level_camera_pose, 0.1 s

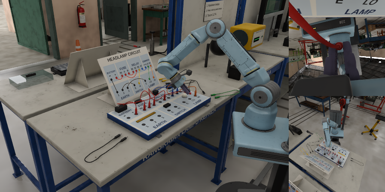R 246 584 1271, 66 70 -26, 35 2 94, 10. Base. Camera 666, 0 43 90, 100 0 0
R561646568566570474535502594010 B500500500

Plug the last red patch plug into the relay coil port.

R556635568549583475542502591000
